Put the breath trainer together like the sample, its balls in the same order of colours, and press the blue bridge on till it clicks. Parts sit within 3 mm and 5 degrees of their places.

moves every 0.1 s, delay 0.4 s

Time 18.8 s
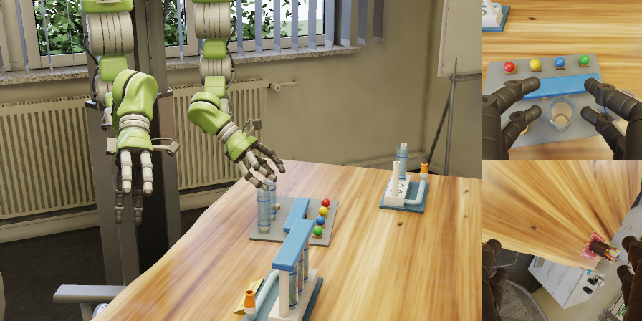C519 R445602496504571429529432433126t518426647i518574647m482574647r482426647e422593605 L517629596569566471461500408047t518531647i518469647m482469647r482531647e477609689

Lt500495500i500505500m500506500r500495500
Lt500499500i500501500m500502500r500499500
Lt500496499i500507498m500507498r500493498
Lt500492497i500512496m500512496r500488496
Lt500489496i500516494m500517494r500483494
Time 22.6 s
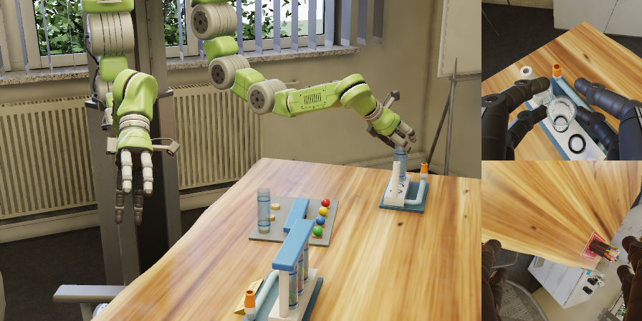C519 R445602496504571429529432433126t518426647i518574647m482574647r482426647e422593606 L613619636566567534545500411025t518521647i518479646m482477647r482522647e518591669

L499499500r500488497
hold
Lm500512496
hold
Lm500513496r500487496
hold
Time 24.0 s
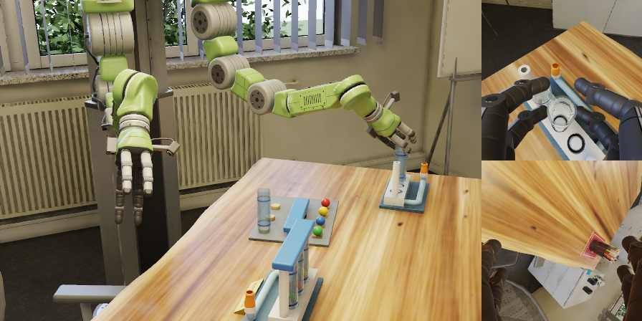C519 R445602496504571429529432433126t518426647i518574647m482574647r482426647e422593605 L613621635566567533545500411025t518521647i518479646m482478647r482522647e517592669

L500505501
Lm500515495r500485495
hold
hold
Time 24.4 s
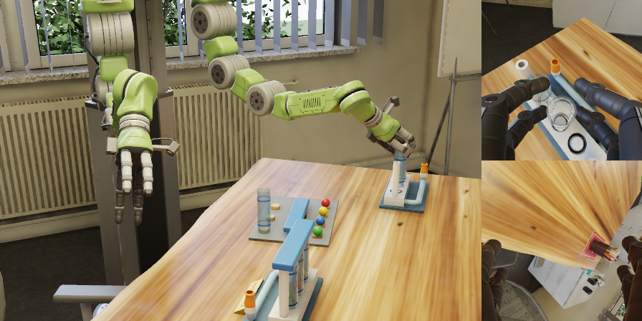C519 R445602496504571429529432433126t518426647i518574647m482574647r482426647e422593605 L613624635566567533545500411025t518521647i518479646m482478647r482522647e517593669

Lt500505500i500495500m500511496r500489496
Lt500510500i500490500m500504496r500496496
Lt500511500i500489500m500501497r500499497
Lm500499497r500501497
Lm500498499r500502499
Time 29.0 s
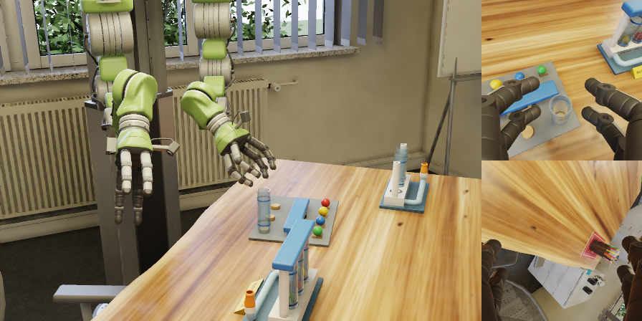C519 R445602496504571429529432433126t518426647i518574647m482574647r482426647e422593605 L509620580560565453439500421048t518532647i518468647m482468647r482532646e476606682

hold
hold
hold
hold
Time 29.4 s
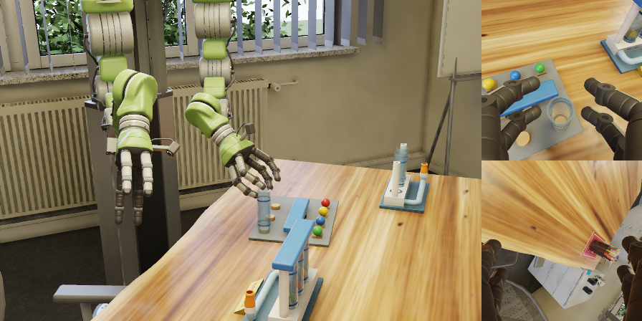C519 R445602496504571429529432433126t518426647i518574647m482574647r482426647e422593605 L511627578560565453439500421047t518532647i518468647m482468647r482531646e477607681

Lt500498500i500502500m500502500r500499500
Lt500493500i500507500m500508500r500493500
Lt500498500i500502500m500502500r500499500
Lt500495499i500507499m500508499r500493499
Lt500497500i500503500m500503500r500498500
Lt500495500i500505500m500505500r500496500
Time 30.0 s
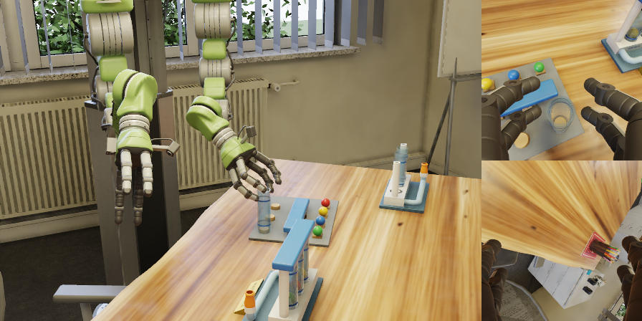C519 R445602496504571429529432433126t518426647i518574647m482574647r482426647e422593605 L512628577560565453439500421045t518531647i518469647m482469647r482531646e477608682

Lt500496500i500504500m500504500r500497500
Lt500497500r500496500
Lm500504499r500497500
Lt500495498i500508498m500510497r500491498
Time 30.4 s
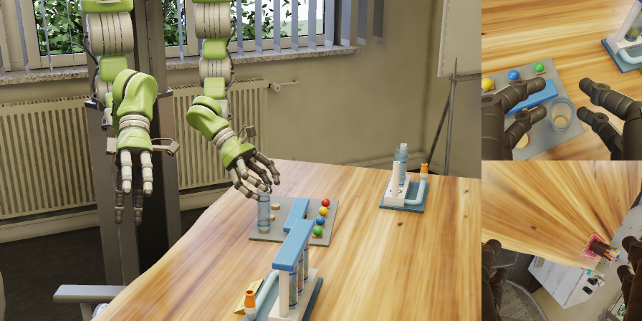C519 R445602496504571429529432433126t518426647i518574647m482574647r482426647e422593605 L512628577560565453439500421033t518524646i518476646m482476647r482525646e477608682

Lt500491496i500514495m500516494r500485495
L500491502t500491497i500514495m500517494r500484495
L500480502t500494498
L505471504500499500500t500507503i500490504m500500501r500497500
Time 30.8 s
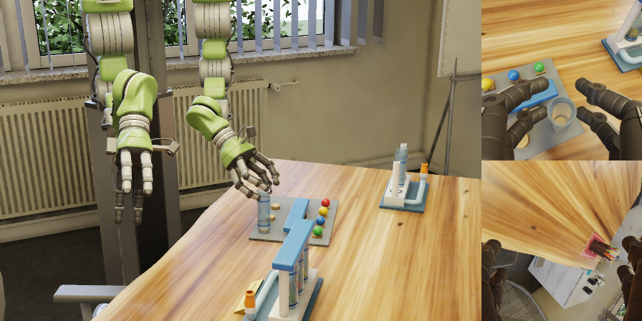C519 R445602496504571429529432433126t518426647i518574647m482574647r482426647e422593605 L512628577560565453439500421027t518521646i518478646m482477647r482524647e477608682

L511468509500496500500
L523476517500490500500r500496500
L534487525500485500500m500502500r500495500
L542494529500482500500r500495500
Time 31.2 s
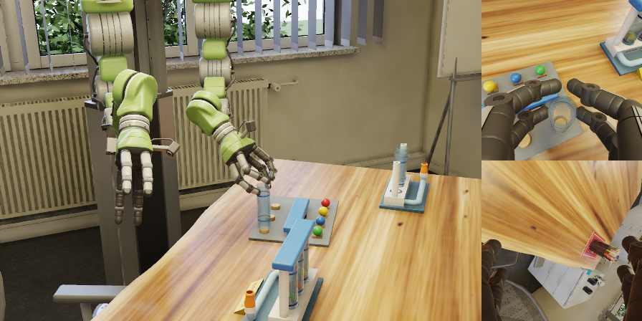C519 R445602496504571429529432433126t518426647i518574647m482574647r482426647e422593605 L512622578560565453439500421006t518513643i518491642m482479646r482524646e477606680

L544496531500481500500m500504499r500495499
L544497531500481500500r500495499
L544497531500481500500m500505498
L544496531500481500500m500506498r500494498
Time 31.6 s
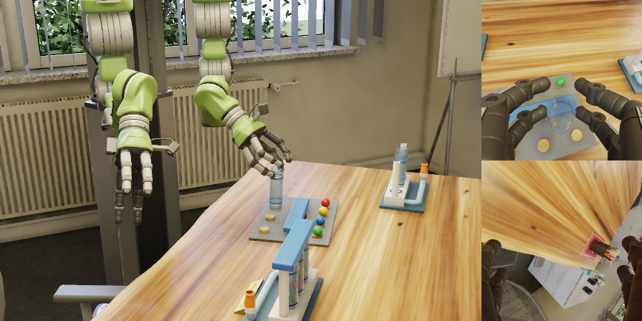C519 R445602496504571429529432433126t518426647i518574647m482574647r482426647e422593605 L525615587568565465454500411025t518521646i518480646m482476648r482523647e479604680

L544496531501480499500
L544497531501480499500m500506498
L544497531500481500500m500507498r500494498
L545497531500481500500r500493498
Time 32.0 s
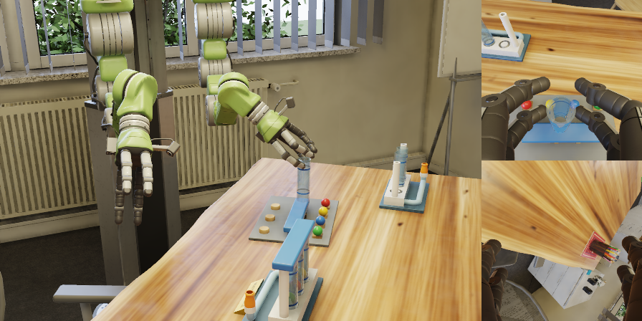C519 R445602496504571429529432433126t518426647i518574647m482574647r482426647e422593605 L543614599574565484479499402026t518521646i518479646m482476647r482523647e484603680

L544497531500481500500m500508498
L544497530500481499500
L544497530500482499500m500509498r500492498
L545499526500482500500
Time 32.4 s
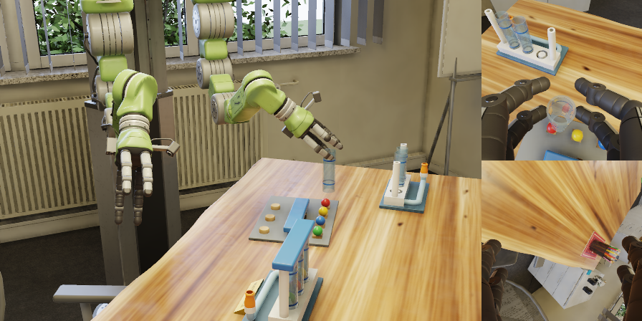C519 R445602496504571429529432433126t518426647i518574647m482574647r482426647e422593605 L562613612576565504506500400026t518521646i518479646m482477647r482523647e490601677

L545501521500482500500m500509498
L546504514500486500500
L546508507500491499500m500510497r500491497
L542510500
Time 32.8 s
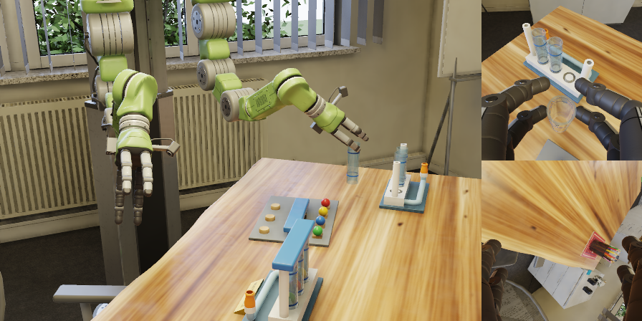C519 R445602496504571429529432433126t518426647i518574647m482574647r482426647e422593605 L580613624572565524532500405026t518521646i518479646m482477647r482523647e499597672

L536511495r500490497
L526509494m500511497
L518507494
L510504496
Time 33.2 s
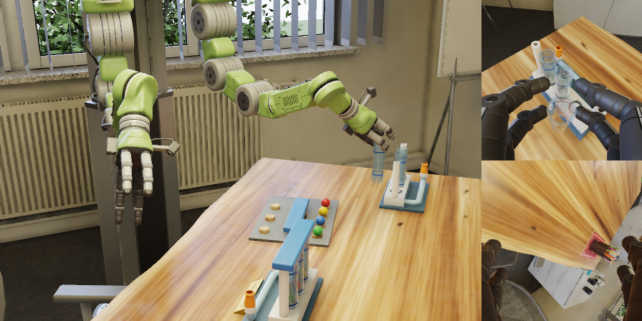C519 R446602496504571429529432433126t518426647i518574647m482574647r482426647e422593605 L597615627568565535546501411026t518521646i518479646m482477647r482523647e508592667

Lm500512497r500489497
hold
hold
hold
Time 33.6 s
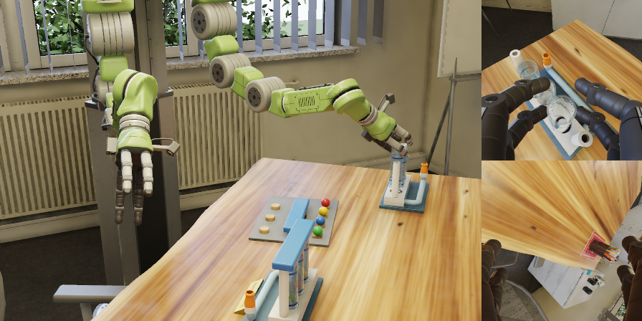C519 R445602496504571429529432433126t518426647i518574647m482574647r482426647e422593606 L608619625568565535546500411026t518521646i518479646m482477647r482523647e517588662

Lm500512496r500488496
Lm500513496
L499501500
L498503500r500487496
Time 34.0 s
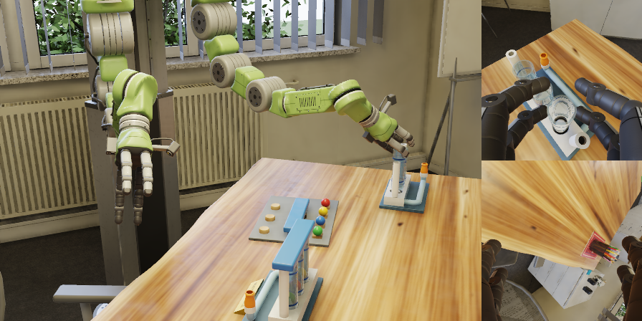C519 R445602496504571429529432433126t518426647i518574647m482574647r482426647e422593606 L608619625568565535546500411026t518521646i518479646m482478647r482523647e517588662

L498504500
L499506500m500514496
L500507501
L499509501r500486496
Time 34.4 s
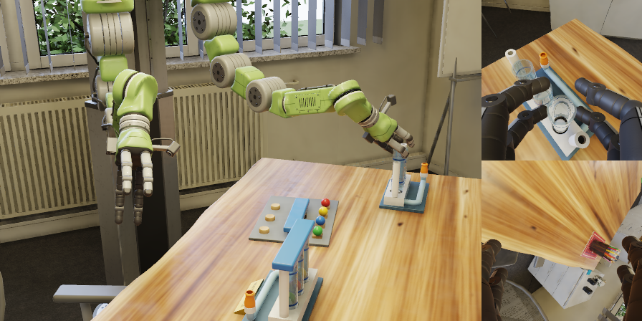C519 R445602496504571429529432433126t518426647i518574647m482574647r482426647e422593605 L608620624568565535545500411026t518521646i518479646m482478647r482522647e516588662

L499509502m500514495
L499508501
L500504501m500515495
Lr500485495
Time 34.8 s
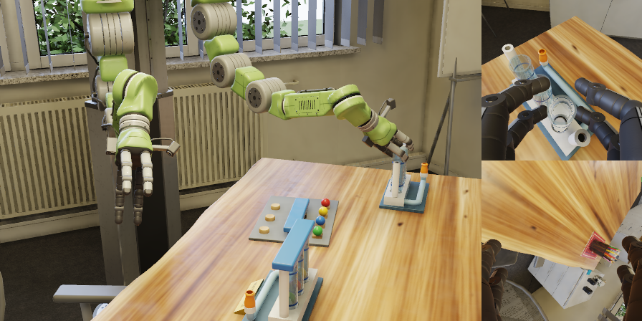C519 R445602496504571429529432433126t518426647i518574647m482574647r482426647e422593605 L608623624568565535545500411026t518521646i518479646m482478647r482522647e516589662

hold
L499500502
Lm500515495r500484495
Lt500502500i500498500m500513495r500486495
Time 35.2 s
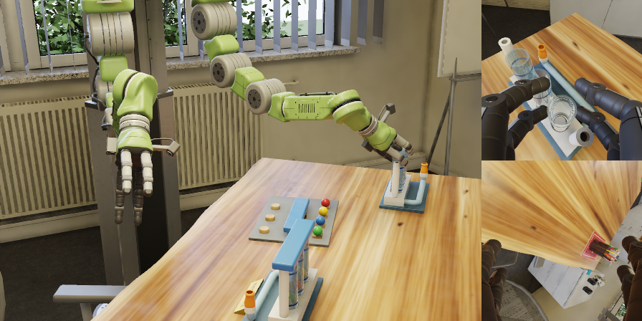C519 R445602496504571429529432433126t518426647i518574647m482574647r482426647e422593605 L608625624568565535545500411026t518521646i518479646m482478647r482523647e516589662

Lt500507500i500492500m500507496r500492496
Lt500511500i500488500m500501497r500498497
Li500490500m500500497r500500497
Lm500499498r500501498
Lm500498499r500503499
Lm500496500r500504500
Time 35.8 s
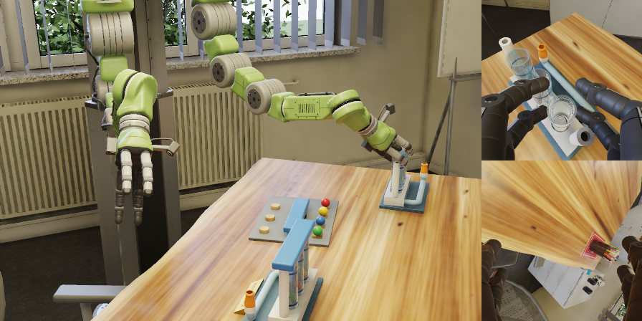C519 R445602496504571429529432433126t518426647i518574647m482574647r482426647e422593605 L607625624568565535545500411033t518525646i518476647m482477646r482523646e516590662

L500491501m500495501r500505501
L499480501m500494502r500506502
L492478500500503501500m500495502r500505502
L481485498500508501500
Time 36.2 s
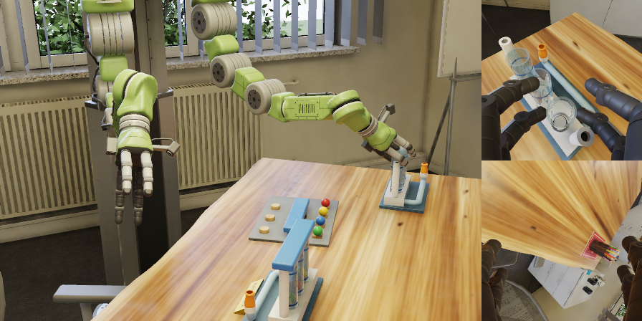C519 R445602496504571429529432433126t518426647i518574647m482574647r482426647e422593605 L607625624568565535545500411048t518532646i518468647m482475644r482524644e516590662

L470496497500514500500m500498501r500502501
L461506496500517500500
L457513495500519501500
L457514495500519501500e469527529
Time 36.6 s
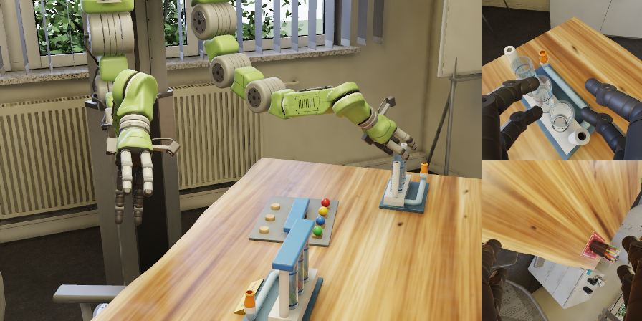C519 R446602496503571429529432433126t518426647i518574647m482574647r482426647e422593605 L605619624569565533543500410049t518532646i518468647m482469646r482531646e513590664

L458515495500519501500e471524530
L458515494500519501500e472521530
L458514494500520501500e474516531
L458515495500520501500e476514532
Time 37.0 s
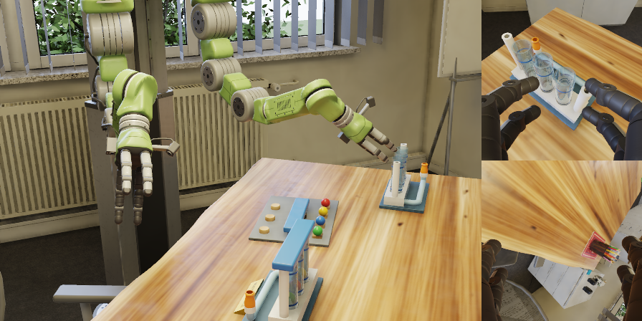C519 R445602496504571429529432433126t518426647i518574647m482574647r482426647e422593605 L592621621574565517523500403049t518532646i518468647m482468647r482532647e503599672

L458515495500519501500e478512531
Re500500499 L459515495500519501500e480511529
L465515495500517501500
L474517496500514501500
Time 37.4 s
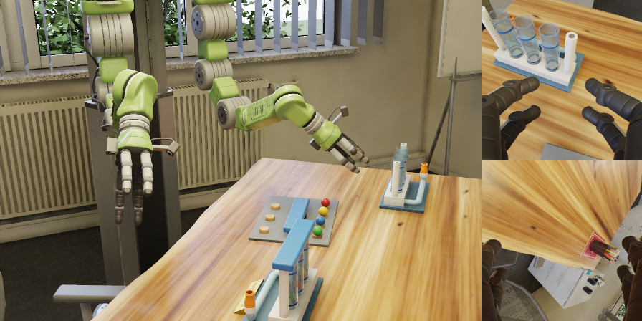C519 R445602496504571429529432433126t518426647i518574647m482574647r482426647e422593605 L572628618575566494491500400049t518532646i518468647m482468647r482532647e489609689

L485519496499509501500
L495520497
L500515499
hold
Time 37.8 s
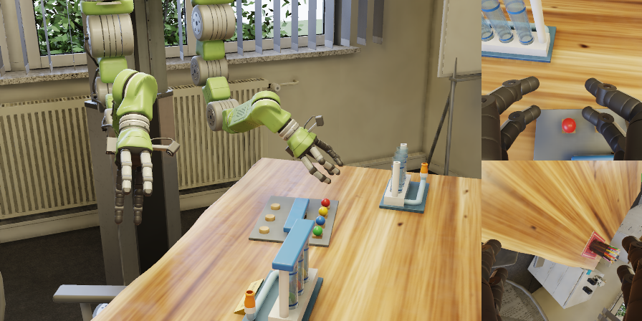C519 R445602496504570429529432433126t518426647i518574647m482574647r482426647e422593605 L558633615571567477469501405049t518532646i518468647m482468647r482532647e483612698

hold
hold
hold
L502507500t500499500i500501500m500501500r500499500
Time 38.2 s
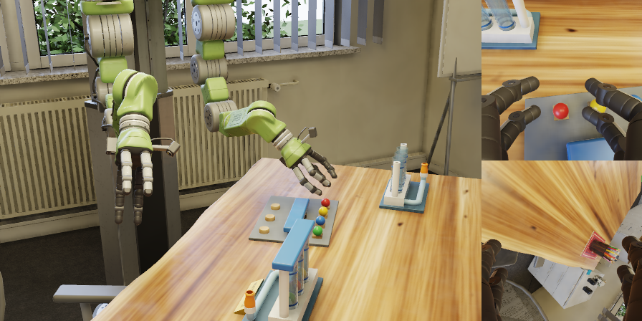C519 R445602496504571429529432433126t518426647i518574647m482574647r482426647e422593605 L554641614568567471461500408049t518532646i518468647m482468647r482532647e481614701

L504514499t500496500i500505500m500505500r500495500
L505518499
L504516499500501500500t500496500i500505500m500505500r500495500
L503514500t500499500
L502510501t500495499i500508498m500508498r500492498
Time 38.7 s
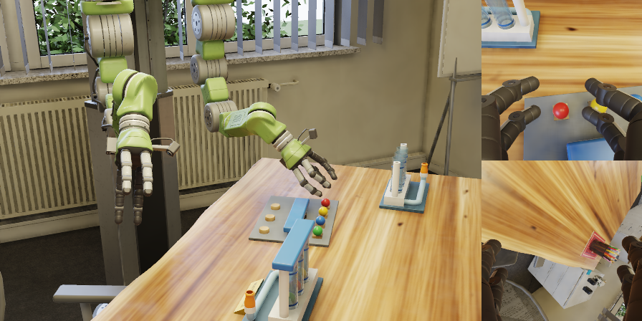C519 R445602496504570429529432433126t518426647i518574647m482574647r482426647e422593605 L555643613568568471461500408048t518532646i518468647m482468647r482532647e482614701

L501506501t500500501i500501500m500501500r500499500
Lt500496500i500506499m500506499r500494499
Lt500500501i500498501m500497501r500503501
hold
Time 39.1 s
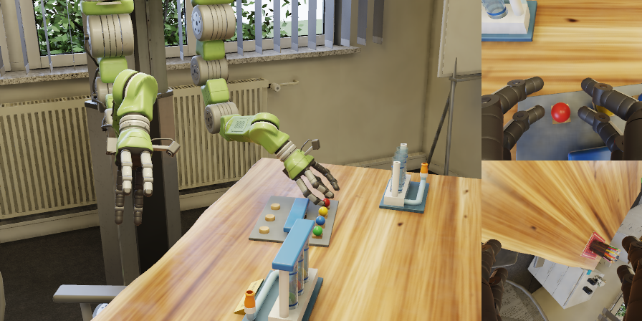C519 R445602496504571429529432433126t518426647i518574647m482574647r482426647e422593605 L556649613568568471461500408039t518528646i518473647m482473647r482527647e482615701

Lt500498500i500501501m500501501r500499501
Lt500495500i500504500m500504500r500496500
Lt500494500i500505500r500495500
Lt500495500i500505500m500505500r500495500
Lt500495500i500505500m500505500r500495500
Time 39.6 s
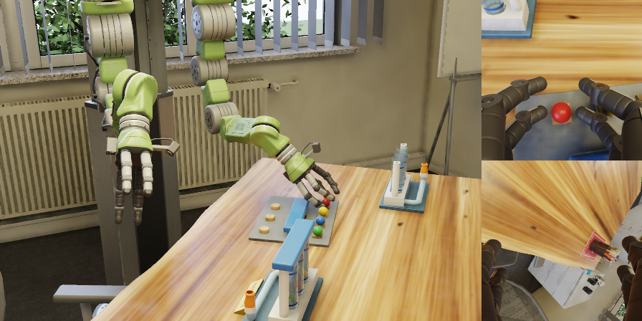C519 R445602496504571429529432433126t518426647i518574647m482574647r482426647e422593605 L557651613568568471460500408034t518525647i518476647m482475647r482525647e482615701

Lt500498499i500503499m500502499r500497499
Lt500495498i500507497m500507497r500493497
Lt500493497i500510496m500512496r500488496
Lt500492497i500510496m500513495r500487495
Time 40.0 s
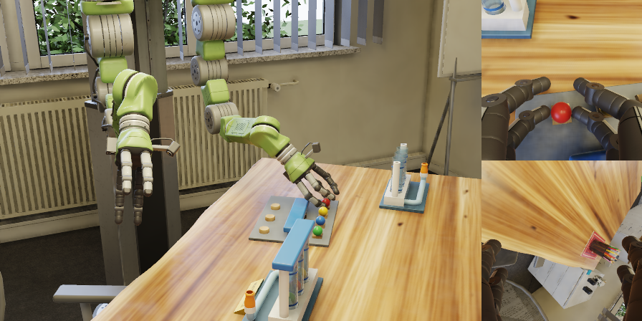C519 R445602496504571429529432433126t518426647i518574647m482574647r482426647e422593605 L557651613568568471460500408021t518519647i518481647m482480647r482520647e482615701

Lt500495498m500512496r500488496
L500497501m500512496
L500489501i500501500
L500477501
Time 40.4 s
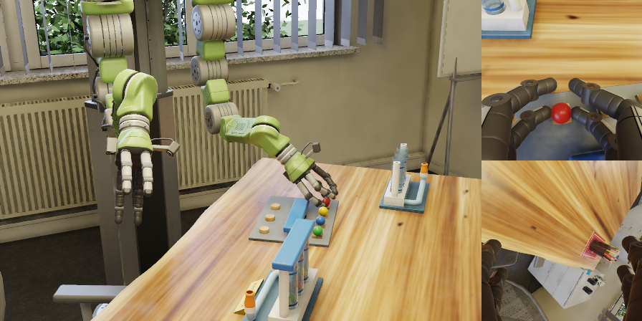C519 R445602496504571429529432433126t518426647i518574647m482574647r482426647e422593605 L557651613568568471460500408008t518513644i518489644m482482646r482518646e482615701

L500466501
L501457501
L505450500
L509446499
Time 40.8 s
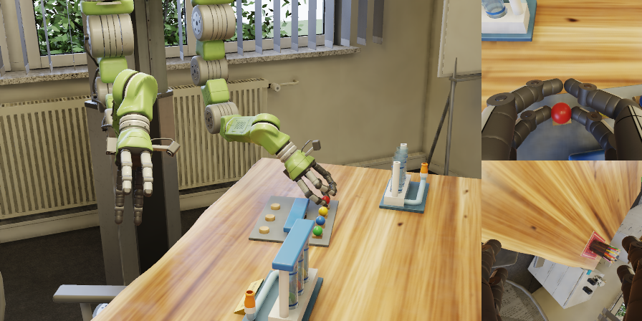C519 R445602496504571429529432433126t518426647i518574647m482574647r482426647e422593605 L557648613568568471460500408000t518510643i518493642m482482646r482518646e482615701

L516446498500499500500
L522449498
L532455497500497499500
L540464496500496499500
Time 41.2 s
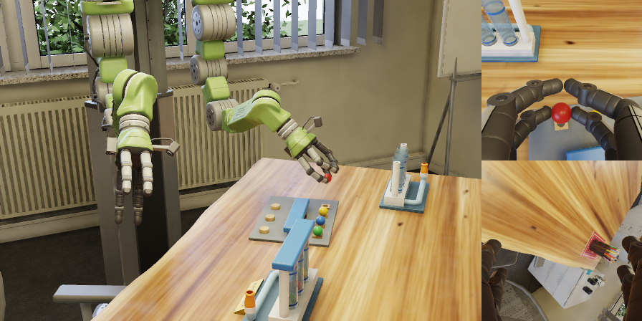C519 R445602496504570429529432433126t518426647i518574647m482574647r482426647e422593605 L558630612568567470460500408000t518509643i518493642m482482646r482518646e483612698

L548476494500495499500
L553486494500495499500
L555494496499495498500
L555498500499495498500
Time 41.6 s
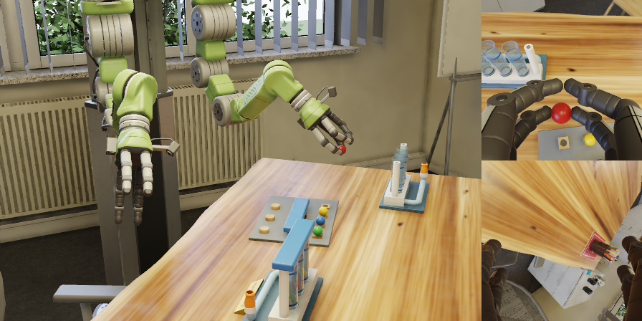C519 R445602496504570429529432433126t518426647i518574647m482574647r482426647e422593605 L571609611569567473463500407000t518509643i518493642m482482646r482518646e492604686

L553500508499495498500
L550499519499494498500
L538500534499493498500
L526501545499492498500
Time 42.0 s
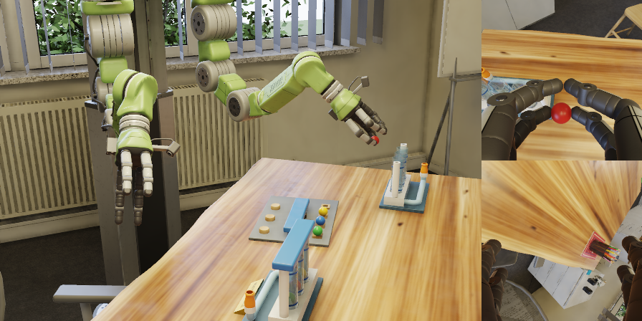C519 R446602496504571429529432433126t518426647i518574647m482574647r482426647e422593605 L593605608572566478470500404000t518509643i518493642m482482646r482518646e505598676

L514508549499492498500
L508517546499493498500
L504527534500496498500
L502530519
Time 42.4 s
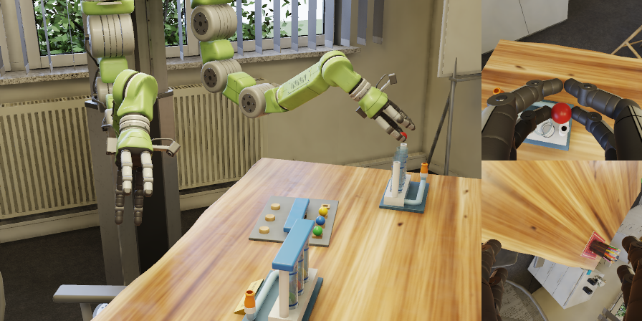C519 R446602496504571429529432433126t518426647i518574647m482574647r482426647e422593605 L609605617574565483478500402000t518509643i518493642m482482646r482518646e511596676

L501527508
L500520503
L499510501
hold
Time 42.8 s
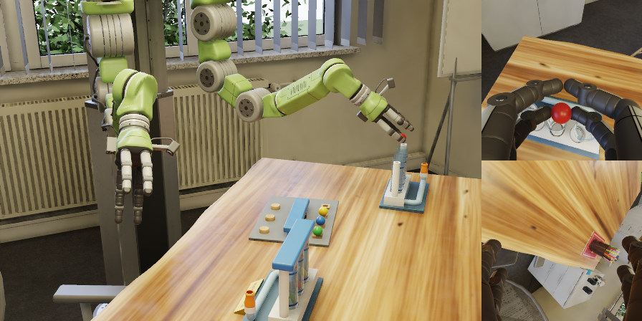C519 R445602496504570429529431433126t518426647i518574647m482574647r482426647e422593605 L613614634577563489485500401000t518509643i518493642m482482646r482518646e508603686

hold
hold
hold
Lt500502501i500499501m500510497r500490497
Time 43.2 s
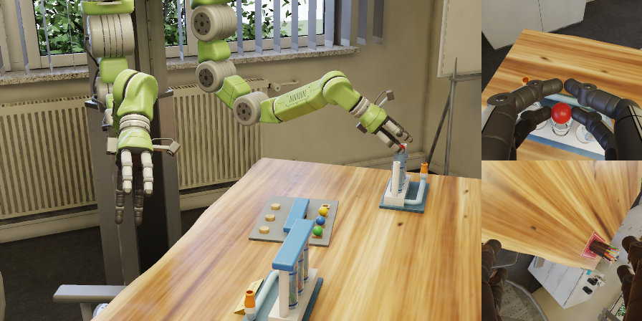C519 R446602496504571429529432433126t518426647i518574647m482574647r482426647e422593605 L613620635577563489486500401000t518509643i518493642m482482646r482518646e507605687

Lt500508502i500492503m500503499r500497499
Lt500514503i500484504m500495500r500505500
Lt500514503i500482504m500493501r500508501
Li500487502m500492501r500508501
Lm500495501
Lm500498500r500502500
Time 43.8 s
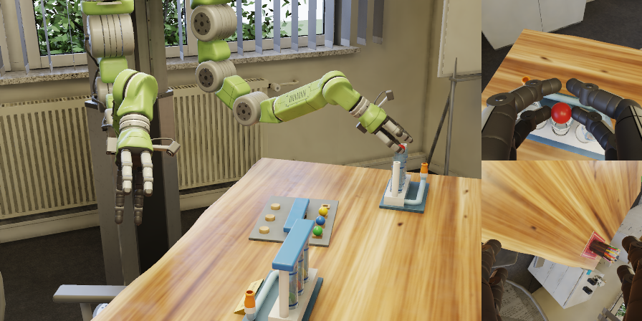C519 R446602496504571429529432433126t518426647i518574647m482574647r482426647e422593605 L613620635577563489486500401013t518516645i518487645m482481646r482519646e507604687

Lt500501500
L498495499
L495485496
L487484489500502501500
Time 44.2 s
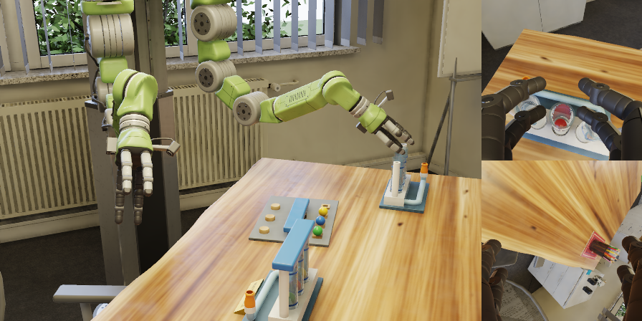C519 R445602496504570429529432433126t518426647i518574647m482574647r482426647e422593605 L613620635577563489486500401035t518525647i518475647m482474647r482526647e507604687

L476493478500504501500
L466504468500505501500
L460508463500506501500
L457509464500506501500
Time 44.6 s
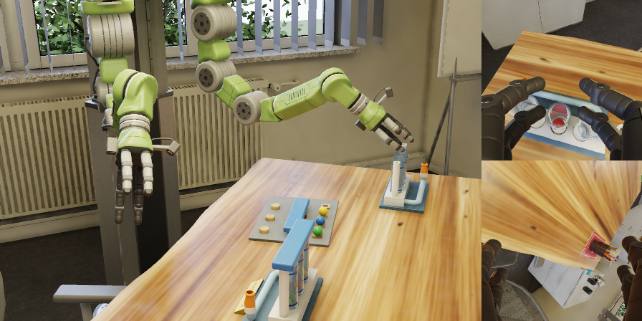C519 R446602496503570429529432433126t518426647i518574647m482574647r482426647e422593605 L610616632577563488485500401036t518526647i518474647m482474647r482526647e506603686

L454510467500506501500
L452509471500506501500
L449508475500506501500
L447508479500506502500
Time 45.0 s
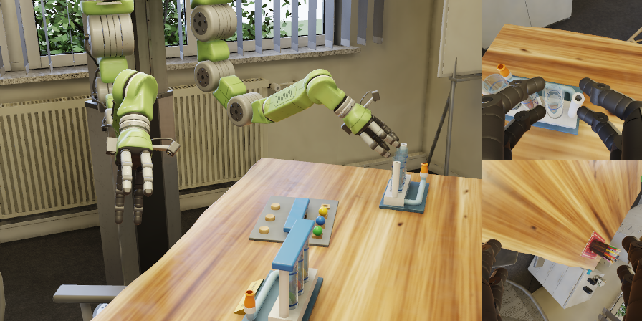C519 R445602496503571429529432433126t518426647i518574647m482574647r482426647e422593605 L595618618575564482477500403036t518526647i518474647m482474647r482526647e500605684

L446508483500506502500
L447512485500506501500
L449517486500506501500
L458524488500505501500
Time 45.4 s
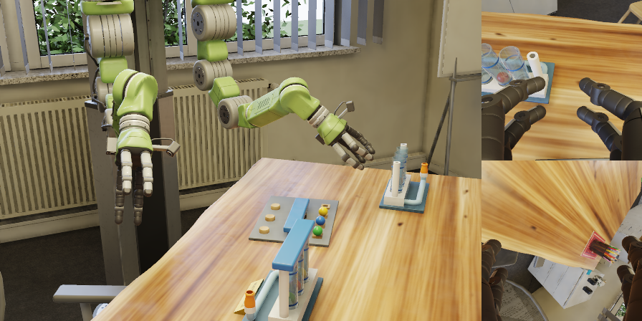C519 R445602496503571429529432433126t518426647i518574647m482574647r482426647e422593605 L574622607572565477469500405036t518526647i518474647m482474647r482526647e492607685

L473532492
L488534495500501501500
L497529498
L500518500
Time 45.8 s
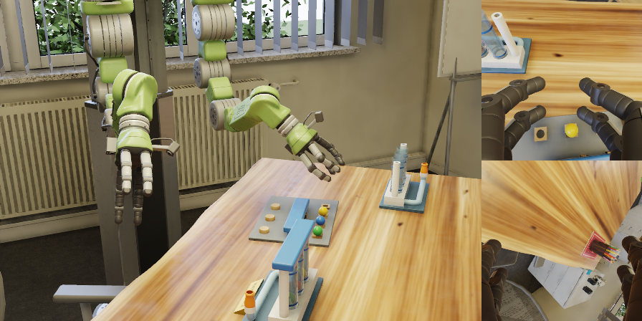C519 R445602496504571429529432433126t518426647i518574647m482574647r482426647e422593605 L553629601570566471462500408036t518526647i518474647m482474647r482526647e485610689

L501508501
hold
hold
hold
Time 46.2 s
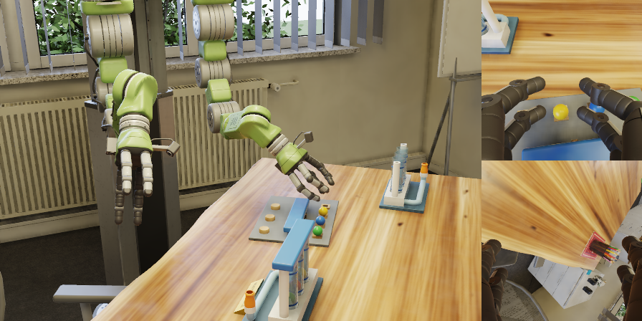C519 R446602496504571429529432433126t518426647i518574647m482574647r482426647e422593605 L550641599569566471461500408036t518526647i518474647m482474647r482526647e484612690

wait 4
L502506501
L504513500
L505518500
L504518500
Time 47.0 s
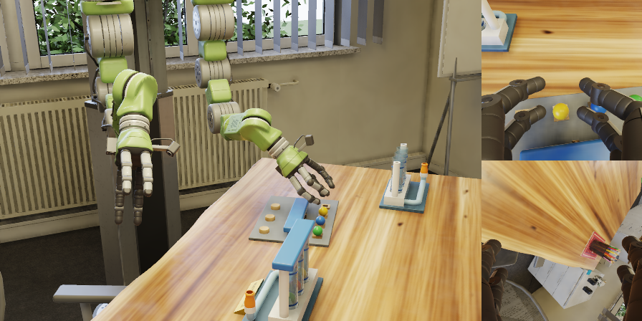C519 R445602496504571429529432433126t518426647i518574647m482574647r482426647e422593605 L551641599569566471461500408036t518526647i518474647m482474647r482526647e484612690

L503515500
L502510500
L501505501
hold
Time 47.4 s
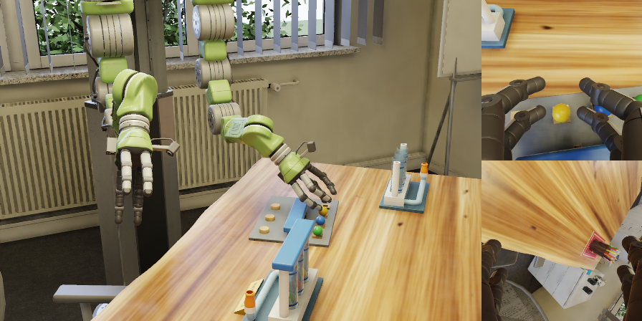C519 R445602496504571429529432433126t518426647i518574647m482574647r482426647e422593605 L552647599569567471461500408036t518526647i518474647m482474647r482526647e484613690

hold
hold
Lt500497500i500503500m500503500r500497500
Lt500495500i500505500m500505500r500495500
